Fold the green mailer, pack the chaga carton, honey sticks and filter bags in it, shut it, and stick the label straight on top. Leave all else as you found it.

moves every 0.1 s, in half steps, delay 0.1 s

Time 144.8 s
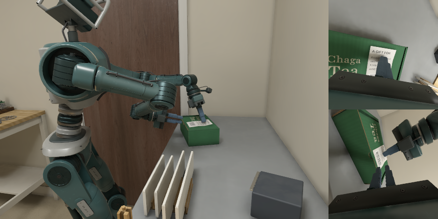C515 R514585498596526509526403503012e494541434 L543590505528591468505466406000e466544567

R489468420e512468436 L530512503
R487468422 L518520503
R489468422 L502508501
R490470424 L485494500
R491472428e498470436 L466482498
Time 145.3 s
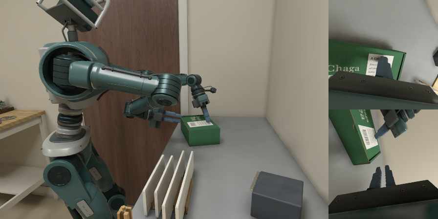C515 R511576477596526510526404503012e497533417 L547591505528590468505465406000e469542563

R492482452e499476461 L440482495
Re498494488 L429494492
R500500500 L443518496
L468530497
L487524498
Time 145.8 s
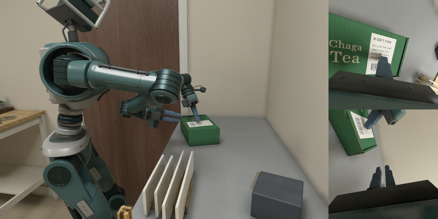C515 R509573469596526509526403503012e496529408 L534590504528591468505466406000e463544572

L493508498
L479494498
L463482496
L463496496
L472520496
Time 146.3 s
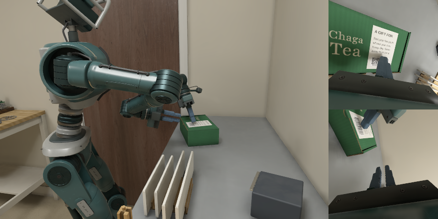C515 R509573469596526509526403503012e496529408 L528589503528591468505466406000e461545575

L484526496
hold
L496510499
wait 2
R500500500500500500540 L492468509501502504540
R500500500500500500540 L486428523501502504540
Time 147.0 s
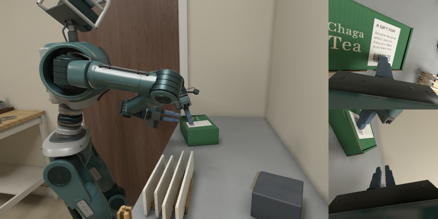C515 R509573469596526509526403503012e496529408 L526591503529590468505465406000e460547576

R500498500500500500540 L480412552500500500540
R500498500500500500534 L467432577498500501540e459464566
L462446591498500501540e446466572
L462448591500500500533
L462450591
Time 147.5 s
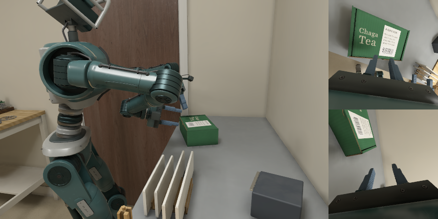C515 R509573469596526509526403503053e496529408 L519574517528590468505465406036e452538589

L465452586
L477470555
L492490521
L500500500
hold
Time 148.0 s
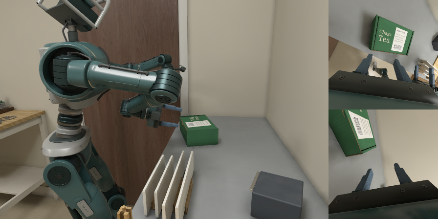C515 R509573469596526509526403503060e496529408 L512565534528590468505465406060e441533600

hold
hold
hold
hold
hold
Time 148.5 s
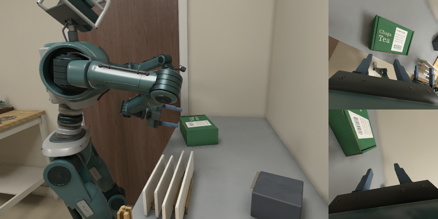C515 R510573469596526509526403503060e496529408 L512565534528591468505465406060e441533600

hold
hold
hold
hold
hold
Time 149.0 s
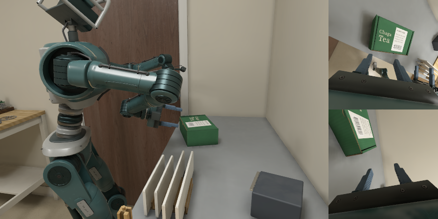C515 R510573469596526509526403503060e496529408 L512565534528591468505465406060e441533600

done
